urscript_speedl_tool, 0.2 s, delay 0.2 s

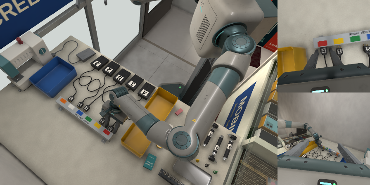R -198 566 808, 9 13 -99, -99 14 -7, 128. L -90 935 291, -18 94 -28, -83 1 56, 47. Camera 966, 5 87 48, 100 -6 0

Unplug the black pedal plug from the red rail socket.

speedl(in_tool([0.000, 0.000, 0.000, 0.00, 0.00, 0.00]), a=5) # right
rq_move(0) # right
speedl(in_tool([0.001, 0.004, -0.002, 0.00, 0.00, 0.01]), a=5) # left
rq_move(255) # left
